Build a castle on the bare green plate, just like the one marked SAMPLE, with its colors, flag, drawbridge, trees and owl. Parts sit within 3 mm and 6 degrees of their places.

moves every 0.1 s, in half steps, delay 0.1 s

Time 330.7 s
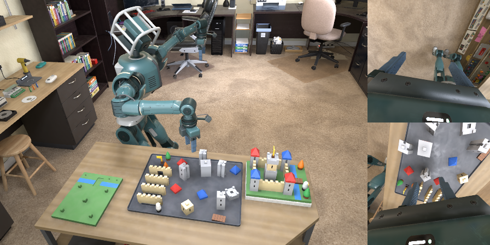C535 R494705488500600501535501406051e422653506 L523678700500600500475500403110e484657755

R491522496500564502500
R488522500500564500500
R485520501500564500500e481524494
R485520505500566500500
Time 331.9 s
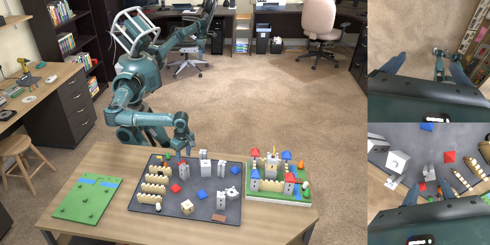C535 R485723491500600501426500433051e412664504 L523678700500600500475500403110e484657755

R500528500
R500510500
hold
hold
hold
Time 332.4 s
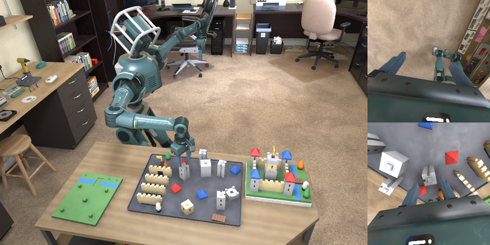C535 R485728491500600501426500433051e412665504 L523678700500600500475500403110e484657755

hold
R498518498500502500500
R496538497498504500500
R498548498
R500544500500502500494
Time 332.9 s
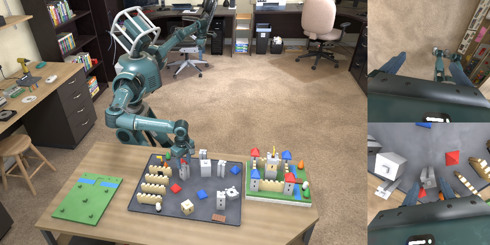C535 R485734491500600500425500434051e412666504 L523678700500600500475500403110e484657755

R502530500
R500518500500500500474
hold
hold
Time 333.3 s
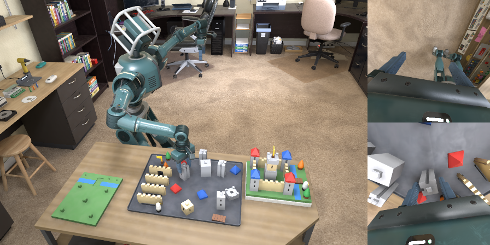C535 R485739491500600500425500434051e414666504 L523678700500600500475500403110e484657755

R500500500
hold
hold
R500496500
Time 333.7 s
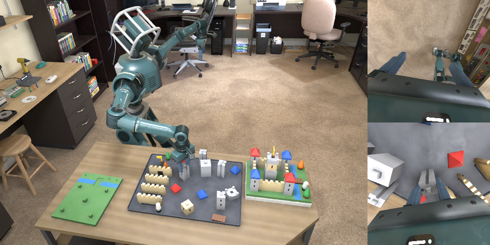C535 R485739491500600500425500434036e414667504 L523678700500600500475500403110e484657755

R496472497
R490444490500498500500
R471422472500496500500
R450416452500494500500
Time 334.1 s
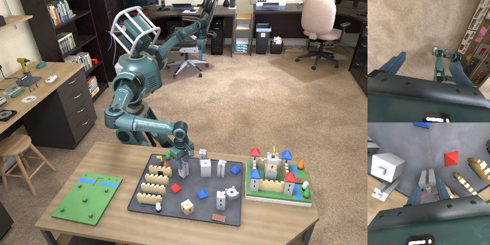C535 R483732489500600500425500433036e412666504 L523678700500600500475500403110e484657755

R435432437500492500500
R426454431500492502500
R415476425500490502500
R407492419500488500500
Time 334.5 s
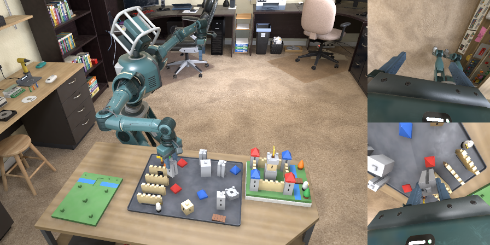C535 R469719476500600500429500430036e402669505 L523678700500600500475500403110e484657755

R397500419500488500500
R395502423500488500500
R392502427498486500500e465528512
R389502430498486502500e470524510
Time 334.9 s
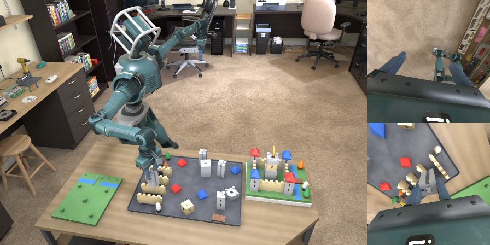C535 R448718459500600501436501423036e393674507 L523678700500600500475500403110e484657755

R386504438500486502500e476522510
R383506443500486502500
R381508451498486500500 L500500500
R378512456498486500500
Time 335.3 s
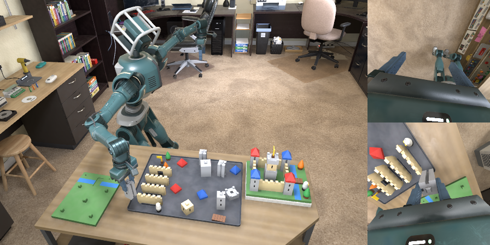C535 R423719446500600501444500417036e387679509 L523678700500600500475500403110e484657755

R376514464498484500500
R375514472498484502500e477510512
R373514482498484502500e478510510
R372514490500486502500e477502514
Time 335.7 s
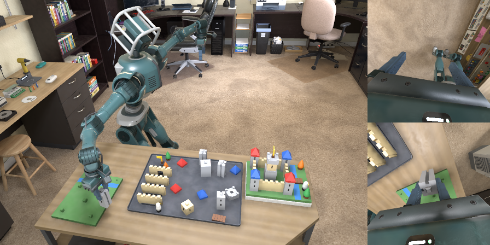C535 R397722440500600500454500411036e382681511 L523678700500600500475500403110e484657755

R370514498500486502500e475496514
R371514506498484502500e471496515
R373516517498484502500e466498518
R375514523498484500500e468494520
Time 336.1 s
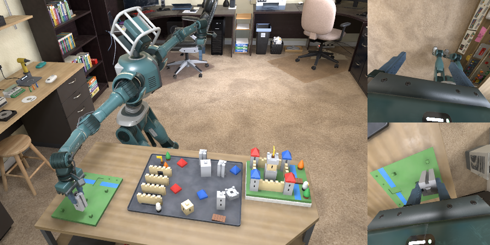C535 R369724441500600500464500407036e376681514 L523678700500600500475500403110e484657755

R391514528498488500500
R414516526500490502500
R446524516
R476530508500496502500
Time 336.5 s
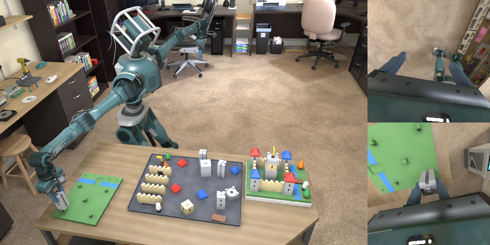C535 R348727447500600500472500404036e370680518 L523678700500600500475500403110e484657755

R494524501
hold
hold
hold
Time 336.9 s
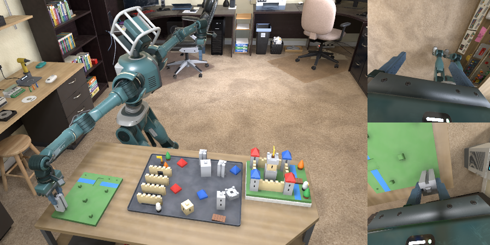C535 R346731447499600500473500404036e369682518 L523678700500600500475500403110e484657755

hold
R499496496
R499496496500502502500
R501502496
R500508498
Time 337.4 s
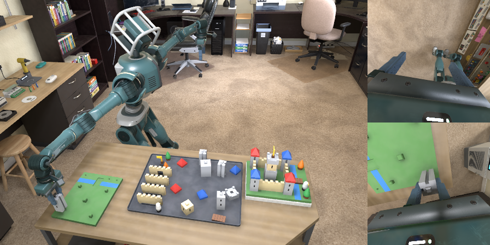C535 R346731446498600500472499404036e370681518 L523678700500600500475500403110e484657755

R500510500
R500510500
R500512500
R500512498
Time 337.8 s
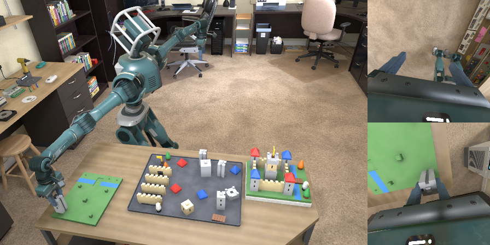C535 R346733446498600500472499404036e370681518 L523678700500600500475500403110e484657755

R500512498
R500510500
R500510500
hold
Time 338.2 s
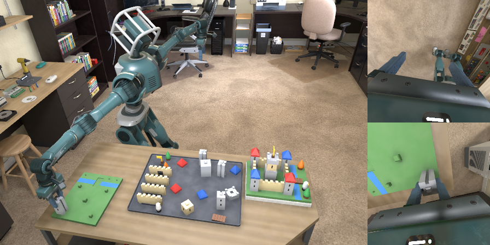C535 R346735446498600500472499404036e371682517 L523678700500600500475500403110e484657755

R500504500500500498500
hold
hold
R500500500500500500500 Le496494501
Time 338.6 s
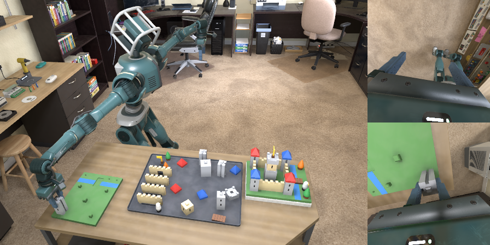C535 R346735446498600500472500404036e371682517 L523678700500600500475500403110e484657755

hold
hold
hold
R500502500500500500510
hold
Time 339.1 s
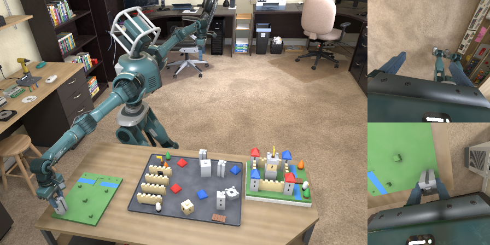C535 R346735446498600500472500404036e371682517 L523678700500600500475500403110e484656755

hold
hold
R500492500
R500470500
